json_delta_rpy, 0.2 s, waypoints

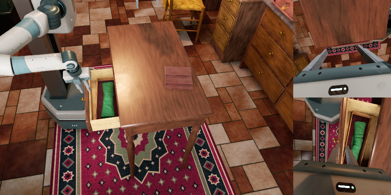R 249 -506 147, 9 18 -98, 99 11 11, 30. L 606 176 279, 0 0 -100, -99 -15 0, 128. Base. Camera 546 -1385 1122, 3 64 -76, 100 -2 2

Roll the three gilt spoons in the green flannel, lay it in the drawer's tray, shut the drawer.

{"right": {"position": {"x": -45.2, "y": -13.2, "z": 10.3}, "rotation": {"roll": 4.3, "pitch": -1.1, "yaw": 1.0}}, "left": {"position": {"x": 0.1, "y": 0.0, "z": 0.0}}, "base": {"forward": 0.0, "left": 0.1, "turn_left": 0.0}}
